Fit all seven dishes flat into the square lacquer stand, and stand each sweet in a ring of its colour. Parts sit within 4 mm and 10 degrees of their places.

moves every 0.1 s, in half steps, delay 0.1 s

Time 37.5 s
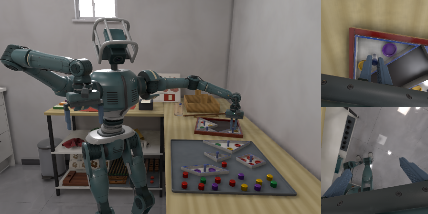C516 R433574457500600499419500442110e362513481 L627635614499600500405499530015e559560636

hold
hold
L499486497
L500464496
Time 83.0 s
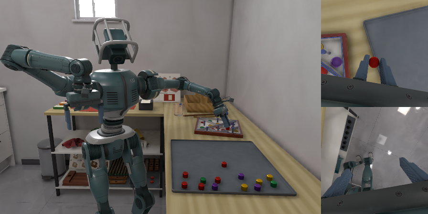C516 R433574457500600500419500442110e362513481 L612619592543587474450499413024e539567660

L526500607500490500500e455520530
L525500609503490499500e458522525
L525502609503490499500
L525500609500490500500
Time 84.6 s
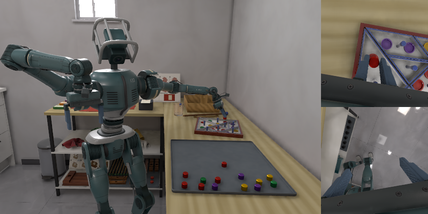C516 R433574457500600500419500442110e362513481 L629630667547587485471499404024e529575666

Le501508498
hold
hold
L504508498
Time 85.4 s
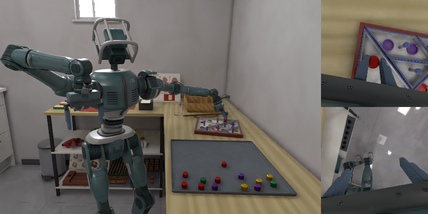C516 R433573457500600499419500442110e362513481 L631633666547587485471500404024e531576664

L501512498
L500508500
L500506500
hold
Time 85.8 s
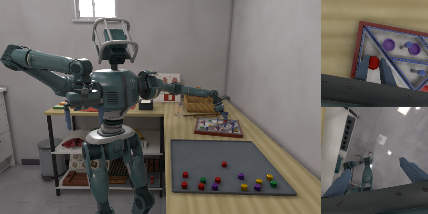C516 R433573457500600499419500442110e362513481 L631635666547587485471500404024e531577664

L500502500
hold
hold
L500500500499500502505
hold
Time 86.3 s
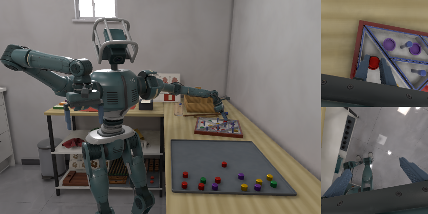C516 R433573457500600499419500442110e362513481 L631636666547587485471499404025e531577664

hold
hold
L500496500
L498476496
L494456487
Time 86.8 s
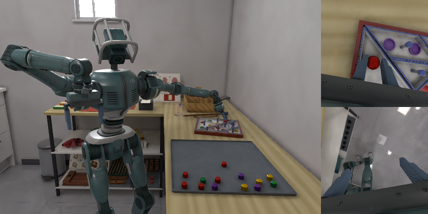C516 R433573457500600499419500442110e362513481 L631634665547587485471499404029e531576664

L482448458501502503500
L473450428501502506500e472486518
L464466408501502506500e476492515
L460482399500502507507e484490511
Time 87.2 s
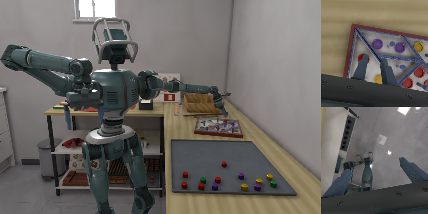C516 R433573457500600499419500442110e362513481 L626624655545588485470499405029e526573668

L457494397502504508500e494488506
L458498395502504508500e502490501
L457500397502502508500e509492496
L457502397502502508500e516488494
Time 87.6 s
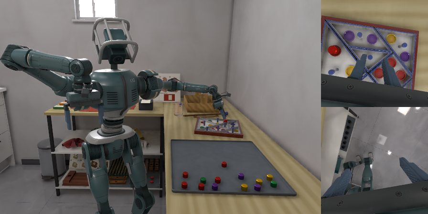C516 R433574457500600499419500442110e362513481 L616623630539591487468500405036e526570668

L458500395502504508500e524486489
L458500395502504508500e532490483
L459500398502504508500e538490477
L459500398502502508500e544486471
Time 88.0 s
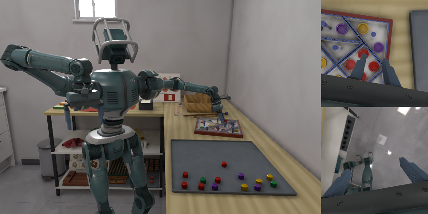C516 R433574457500600499419500442110e362513481 L608623611534593488466500406036e533568665

L459498398502502508500e547486468
L457500397502504508500
L457500397502504508500
L457500397502502508500
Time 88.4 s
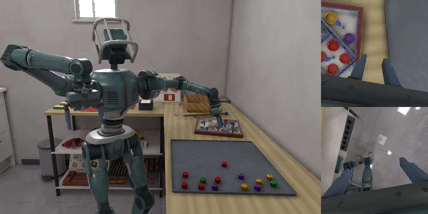C516 R433573457500600499419500442110e362512481 L599623586528595489464500407036e544564656

L459500398502502508500
L459500398502504508500
L458500399502504508500
L459498398502502508500
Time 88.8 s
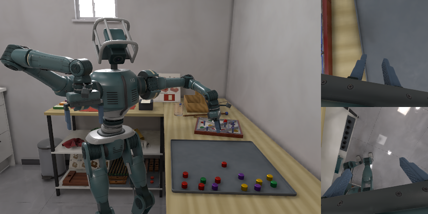C516 R433574457500600499419500442110e362512481 L591623567523597490463500407036e556559641

L459498398503502507500
L459500398505504508500e540474400
L459500398502504508500e532474397
L459498398502502508500
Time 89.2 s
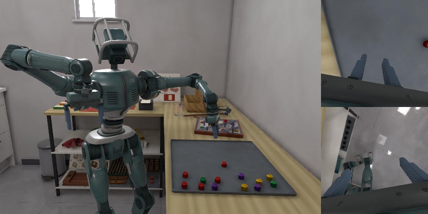C516 R433573457500600499419500442110e362513481 L582622545518598493461500408036e565553620

L458498399503502507500
L459498398503502507500
L459500398503504507500
L459500398503504507500
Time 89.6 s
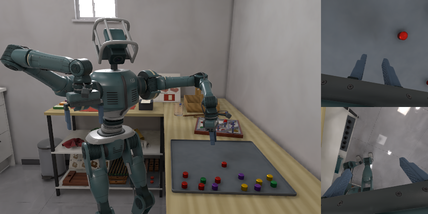C516 R433573457500600499419500442110e362513481 L572622521512599495459500409036e567551597

L459500398503502507500e485496390
L459498398502502508500e477496395
L459498398502502508500
L459500398503504507500
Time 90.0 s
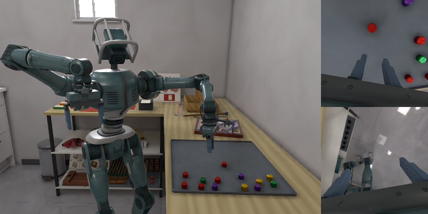C516 R433574457500600499419500442110e362513481 L564622502507600497458500409036e562551574

L459504398503504507500
L459510400501502506500
L463526405501502506500
L468542416502502504500
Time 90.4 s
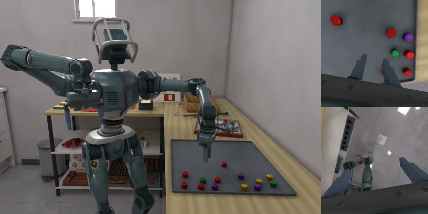C516 R433573457500600499419500442110e362513481 L554624478501600500455500410036e550556552

L479552444
L491548473500500500500
L502530494
L503510499
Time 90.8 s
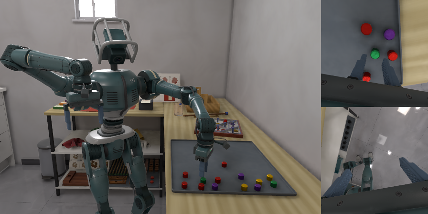C516 R433574457500600499419500442110e362513481 L551633470499600501455501411036e541564542

hold
hold
L501504498500500500497
L501510498500500500496
L501516498
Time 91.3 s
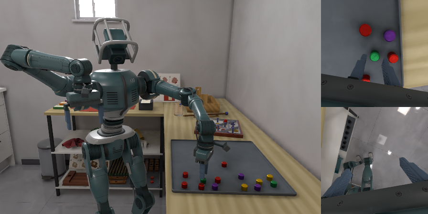C516 R433573457500600499419500442110e362513481 L551635470499600501455500411032e540564542

L502518501500500500497
L500516500
L500510500500500500497
L500506500
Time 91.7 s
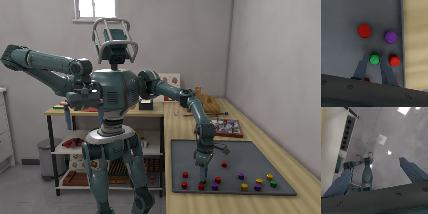C516 R433573457500600499419500442110e362513481 L551638470499600501455500411026e540566542

L500502500500500500497
hold
hold
L500478500
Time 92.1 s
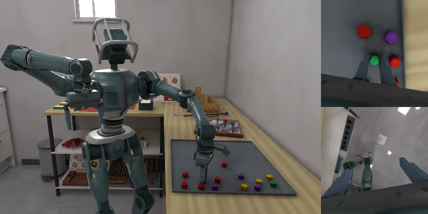C516 R433574457500600499419500442110e362513481 L551638470499600501455500411024e539566542

L501452506
L505430525
L508424550500502500500
L514438575
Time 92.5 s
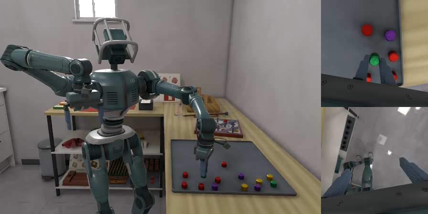C516 R433574457500600500419500442110e362513481 L552627473500600501455500411024e547558549

L517462596
L518482606
L518494609501502503500
L518500609
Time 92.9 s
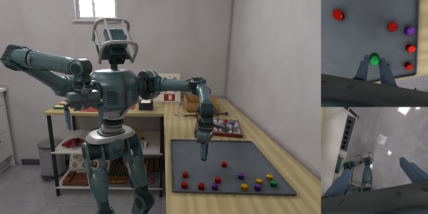C516 R433574457500600500419500442110e362513481 L555620493500600500454500411024e561552570

L518502609502502501500e533486604
L518502609
L518502609502502501500
L518502609
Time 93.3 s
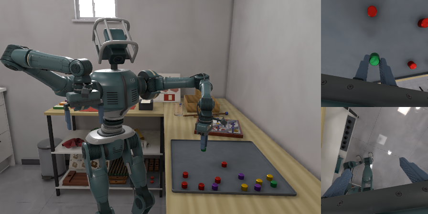C516 R433574457500600500419500442110e362513481 L559620516500600500453500412024e567550592

L519500607500502500500
L519500607
L519500607502502501500
L519500607502502501500
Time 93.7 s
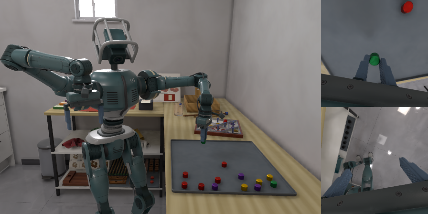C516 R433574457500600500419500442110e362513481 L563620539500600500452499412024e566553616

L518502606
L518502606
L519500607500502500500
L519500607
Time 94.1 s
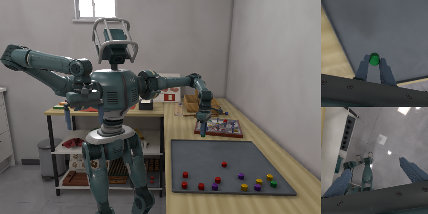C516 R433574457500600500419500442110e362513481 L568620565499600499451499413024e557558639

L519500607503502499500
L520500606503502499500e434532577
L519502605
L519502605500502500500
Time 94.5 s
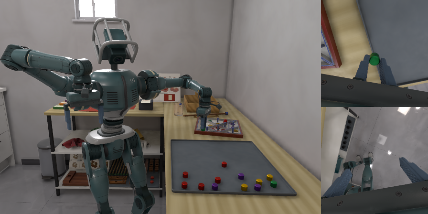C516 R433573457500600500419500442110e362513481 L571620585499600500449499414024e543564657

L519500607
L519500607
L521500608501502498500e432516540
L521504608e436514533
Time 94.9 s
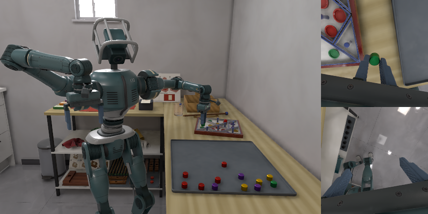C516 R433574457500600500419500442110e362513481 L575620608499600499449499414024e527568668

L519510607e443512525
L517526599502502501500e451508521
L515540588e463506514
L510548559e479504508
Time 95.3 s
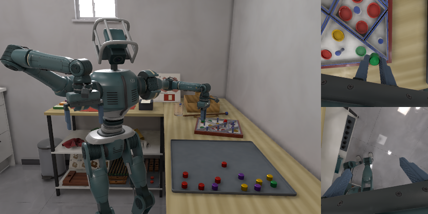C516 R433573457500600499419500442110e362513481 L579624629499600499447499415024e517570673

L505544529e492506502
L504528509501500498500
hold
hold
